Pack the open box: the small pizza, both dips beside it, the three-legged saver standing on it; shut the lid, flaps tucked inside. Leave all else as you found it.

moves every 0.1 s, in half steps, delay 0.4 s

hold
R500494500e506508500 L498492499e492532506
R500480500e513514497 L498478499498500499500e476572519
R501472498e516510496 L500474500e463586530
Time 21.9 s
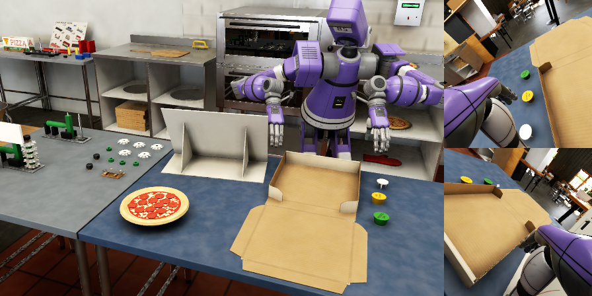C524 R559654629500600500501500400096t515488623i521606624m504606625r487607622e526624718 L645644594500600500499500600096t515512623i521394624m504394625r487393622e720606628

R500480500500500500500e514506495 L502482501e453586535
R499496502e511510499 L502498501e454580533
Re505508497 L502506501502500499500e470550521
hold
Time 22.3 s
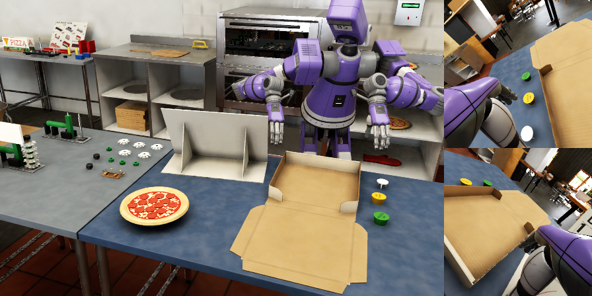C524 R559651628500600500501500400096t515488623i521606624m504606625r487607622e527626718 L645640594500600499500501600096t515512623i521394624m504394625r487393622e718613629

hold
hold
hold
Lr500502500
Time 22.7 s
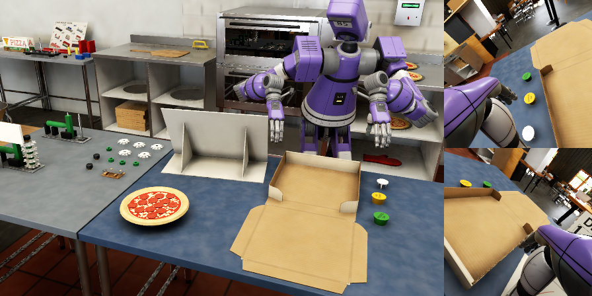C524 R559650629500600500501500400096t515488623i521606624m504606625r487607622e530628717 L645639594500600501500499600096t515512623i521394624m504394625r487393622e709628635

Li501500500m501500500r500525500
Li502500500m502500500r501555484
Li502500500r502558459
Lr502535447
Lr501509466
Lr501501486
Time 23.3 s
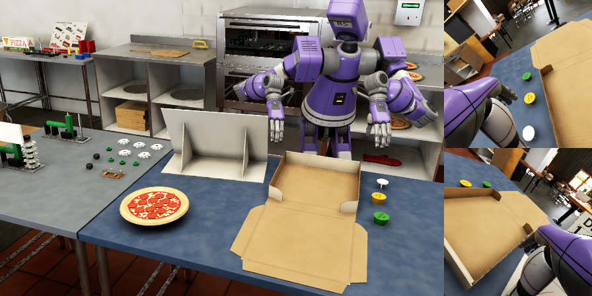C524 R559650629500600500501500400096t515488623i521606624m504606625r487607622e530628717 L645639594500600500500500600096t515512623i521394624m504394625r487402622e709628635

Lr501501496
hold
Rr500498500
Ri501500500m501500500r500475500
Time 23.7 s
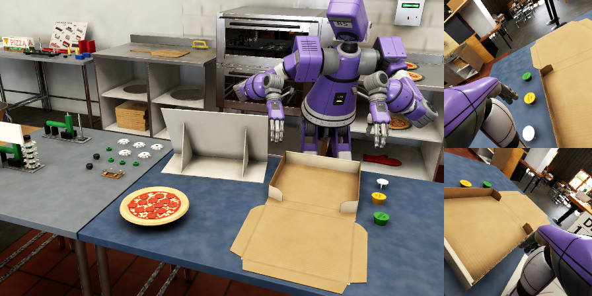C524 R559650629500600500501500400096t515488623i521606624m504606625r487607622e530628717 L645639594500600500500500600096t515512623i523394624m506394625r490459570e709628635

Ri502500500m502500500r501445484
Ri502500500r502442458
Rr502465447
Rr501491466
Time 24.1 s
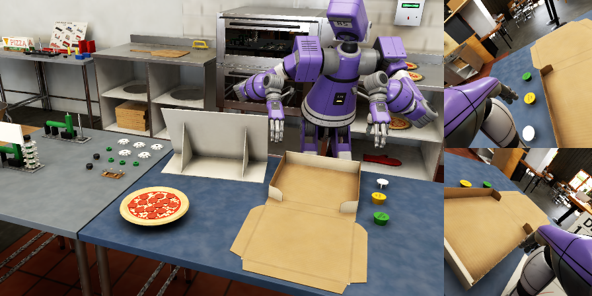C524 R559650629500600500501500400096t515488623i521606624m504606625r487606622e530628717 L645639594500600500500500600096t515512623i523394624m506394625r490460567e709628635

Rr501499486
Rr501500496
R503498488t500503501i500494501m500497500 L502500499498502501500t500497501i500506501m500503500
R513492441502498499500t500509501i500488501m500491500r500500499 L509496490488510507500t500491501i500512501m500509500
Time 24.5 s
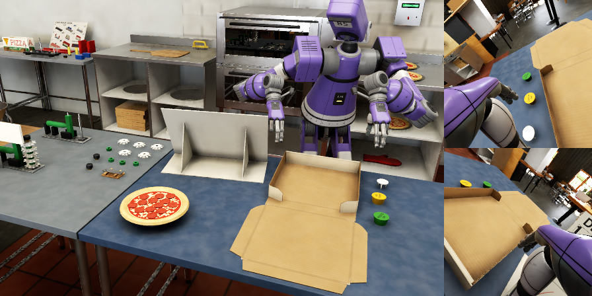C524 R559650629500600500501500400096t515488623i523605624m506606625r489541581e530628717 L645639594500600500500500600096t515512623i523394624m506394625r490460566e709628635

R520486402504496499500t500512501i500486500m500488500 L517494482479518511500t500488501i501514501m500512500
R517486405t500512500i501489500m500488500e459420398 L518494480480518511500t500488500i501512500m500512500
R512488424501498498500t500511500i501495500m500488500e484450419 L515494483483514508500t500489500i500504500m500512500
R509490434501498498500t500506500i500495500m500495500e509506428 L511494489485514509500t500494500i500504500m500505500
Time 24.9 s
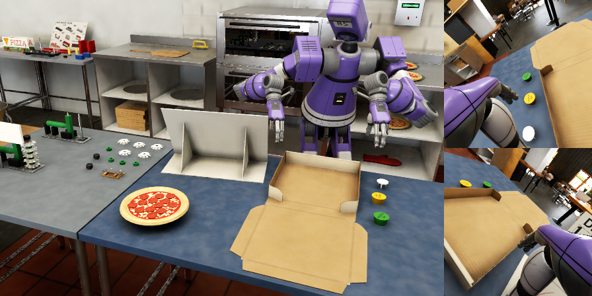C524 R559650628500600500501500400096t515488623i523603625m506606625r490541567e529627716 L645639594500600500500500600096t515512623i523396625m506394625r490460566e709628636

R512488423501498498500t500506500i500496500m500495500e540564411 L514494485483516510500t500494500i500504500m500505500
R520486400502498499500t500504500i500499500m500499500r500500499e561574388 L518494480480518513500i500501500m500501500r500500499
R526484385504496499500t500501500i500499500m501499500r500499500e566546377 L523494477477522515500t500499500i500501500m500501500
R527482381502496499500t500502500i500498500m500499500r500500499 L523492475477524517500t500498500i500501500m500501500
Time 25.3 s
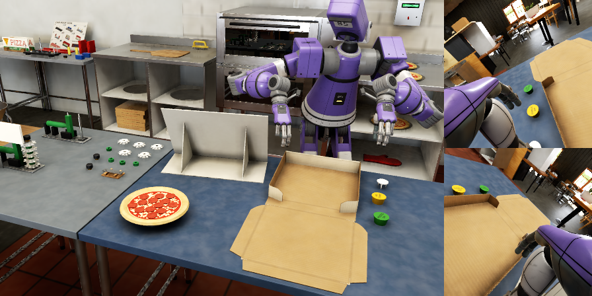C524 R563647609500600503503503400071t515504624i524588625m506590625r490540566e521612694 L649638589492599486512515598071t515496624i524412626m506410625r490460566e719630640

R526482379502496499500t500504500i500497500m500497500r500500498 L523494475478524519500t500496500i500503500m500502500r500499498
R523482380502496499500t500501500i500499500m500498500r500500501 L524494473478524521500t500499500i500500499m500501500r499500500
R522484379502496501500t500499500i500501500r500500501 L524494473478522521500t500501500i500500499m500501500
R522484378502496501500 L523494475478524521500i500499500
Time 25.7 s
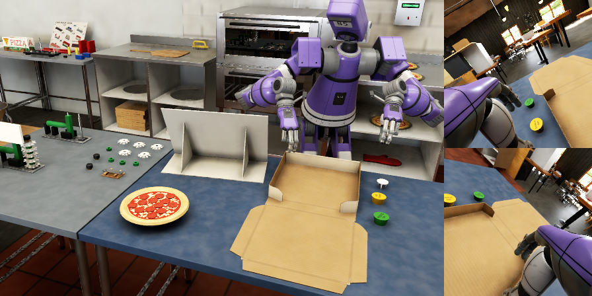C524 R567644588502600506505506400062t515509624i524585625m506586625r490540566e532624671 L652636585481595474524530592063t515491624i524414626m506414625r490460566e730631648

R519486404 L518494480483520516500r500500501
R510494453 L509496488491508510500
R499500489
R496502501498500499500
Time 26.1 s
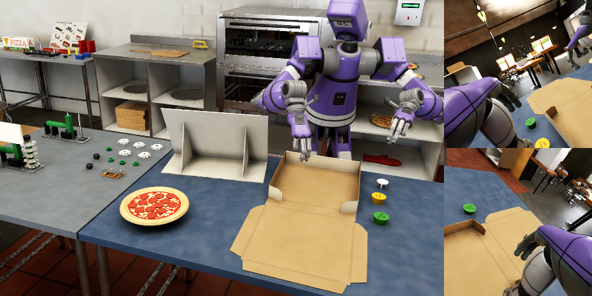C524 R572640562502600510508509401058t515511624i524583625m506584625r490540566e548620646 L656634579462585464534549580060t515490624i524416625m506415625r490460565e740631657

hold
hold
hold
hold
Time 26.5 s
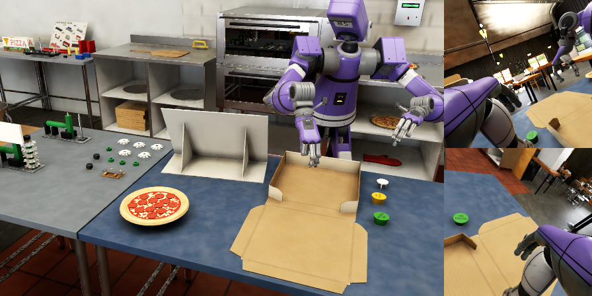C524 R575638549502599510509510401060t515510624i524584625m506584625r490540566e558614636 L658633576452579461536558573060t515490624i524415625m506415625r490460566e744629660

L499498498498500499500
L497492489490502497500
L494480478481502495500e495494486
L488470468471502492500e489492480
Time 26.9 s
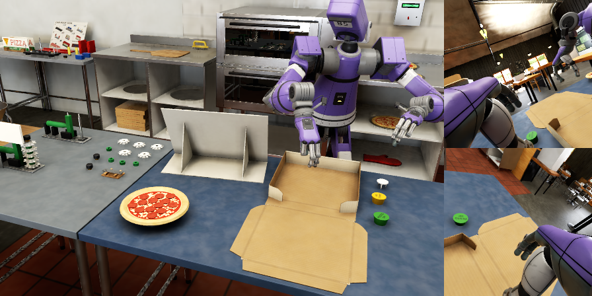C524 R575638549502599510510510401060t515510624i524584625m506584625r490540566e558614636 L658633576452579461536558573060t515490624i524415625m506415625r490460566e744629660

L480458458459504489500e482496475
L472448451448508486500e475496469
L465442453439510480500e470494463
L453430459430510475500e465488460
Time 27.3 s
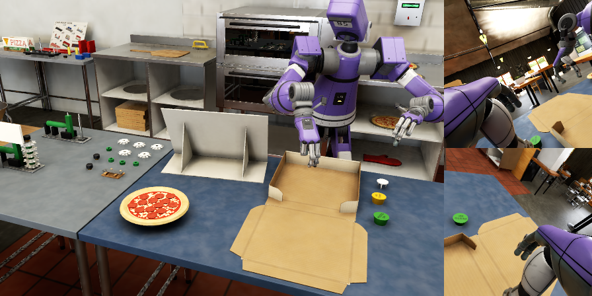C524 R575639549502599510510510401060t515510624i524584625m506584625r490540566e558614636 L657631573454576455538563568060t515490624i524415625m506415625r490460566e744629659

L440426468423514471500
L427424479416518465500
L413430492408522457500
L401440507404526450500
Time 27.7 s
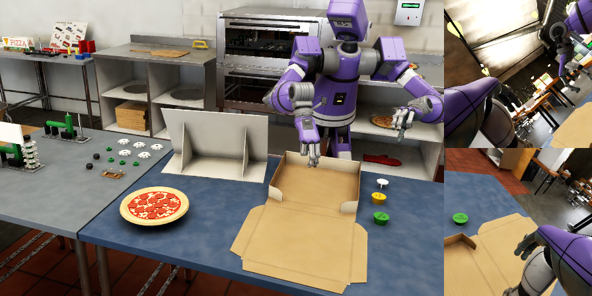C524 R575638549502599510510510401060t515510624i524584625m506584625r490540566e558614636 L652619562458560431549578538060t515490624i524415625m506415625r490460566e738627652

L392458523401530443500e445458448
L392482533402534439500e442458454
L394508540404536431500e439448455
L404532541404540425500e440438459
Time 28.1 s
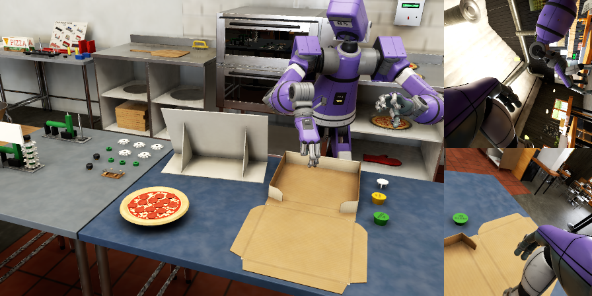C524 R575639549502599510510510401060t515510624i524584625m506584625r490540566e558614637 L636602556458519411571568481060t515490624i524415625m506415625r490460566e729623641

L423556531409542422500e439436463
L450570518418542418500e441436472
L476574504425538414500e442434476
L503574488430536411500e443432483
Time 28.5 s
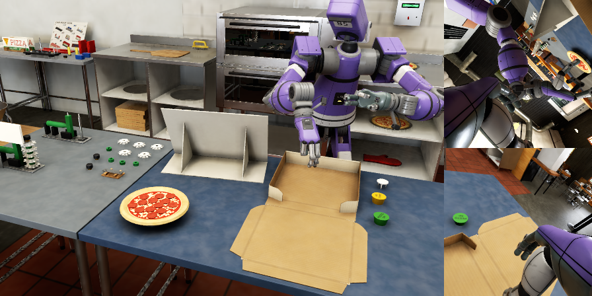C524 R575638549502599510510510401060t515510624i524584625m506584625r490540566e558614637 L611595564435480426576496435060t515490624i524415625m506415625r490460566e716613630

L528566472441532412500e445436490
L547546463450526416500e446438492
L559528458458520423500e453446498
L563508457465514431500e457452499
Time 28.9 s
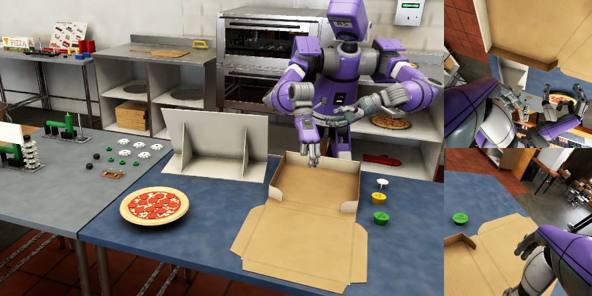C524 R575638549502599510510510401060t515510624i524584625m506584625r490540566e558614636 L598610569407493464527420446060t515491624i524415625m506415625r490460566e703599624

L562496461473508439500e464460503
L554488469478504449500e467468501
L544484474484502459500e474474505
L534486482489500470500e481482503
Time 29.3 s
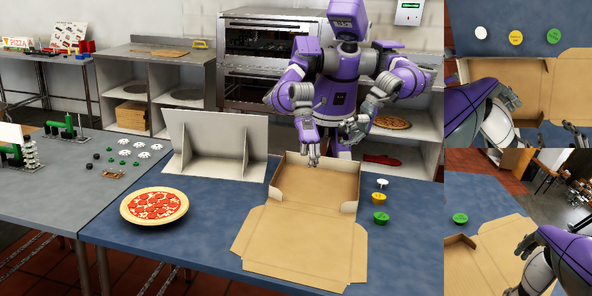C524 R575638549503599510510510401060t515510624i524584625m506584625r490540566e558614637 L608623562412541478462409484060t515491624i524415625m506415625r490460566e692587622

L519492491494498484500
L507498498
L500498500
L498500499500500500500
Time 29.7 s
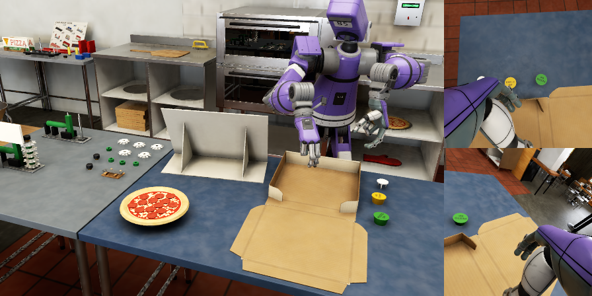C524 R575639549502599510510510401060t515510624i524584625m506584625r490540566e558614636 L621622555433569472428430501060t515491624i524415625m506415625r490460566e685579623

hold
hold
R502500501
R508500500503502497500e501492498
